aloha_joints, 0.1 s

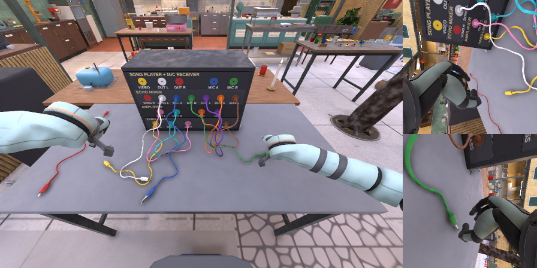R joints 53 65 -53 113 51 -97 73, 552 -314 44, 12 -52 -85, 99 16 5, 14, tips 15 21 90, 15 58 92, 5 37 62. L joints 96 91 -82 135 83 -105 92, 475 334 197, 7 53 -85, -100 4 -6, 14, tips 15 -21 90, 15 -58 91, 5 -36 62. Torso joints 198. Base. Head 0 35. Camera 177 0 519, 70 0 -71, 0 -100 0
[1.678, 1.582, -1.431, 2.359, 1.444, -1.831, 1.602, 0.17, 0.015, -0.021, 0.090, 0.015, -0.058, 0.091, 0.005, -0.036, 0.062, 0.917, 1.132, -0.922, 1.980, 0.882, -1.689, 1.271, 0.17, 0.015, 0.021, 0.090, 0.015, 0.058, 0.092, 0.005, 0.037, 0.062, 0.198, 0.000, 0.000, 0.000, 0.000, 0.609]

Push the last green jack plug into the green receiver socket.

[1.682, 1.576, -1.432, 2.357, 1.455, -1.845, 1.615, 0.18, 0.015, -0.020, 0.090, 0.015, -0.058, 0.091, 0.005, -0.036, 0.062, 0.917, 1.132, -0.922, 1.979, 0.882, -1.688, 1.270, 0.17, 0.014, 0.021, 0.090, 0.015, 0.059, 0.091, 0.005, 0.037, 0.062, 0.198, 0.000, 0.000, 0.000, -0.002, 0.608]
